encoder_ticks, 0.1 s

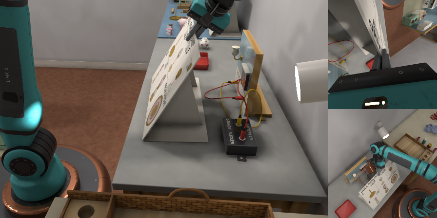R joints -8 3 98 26 104 -77, 578 166 246, -47 37 -80, -87 -3 50, 3. Camera 551 -657 515, -6 84 -54, 100 7 0
1962,2084,3165,2349,3237,1167,3

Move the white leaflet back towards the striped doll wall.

1962,2085,3165,2349,3237,1168,43
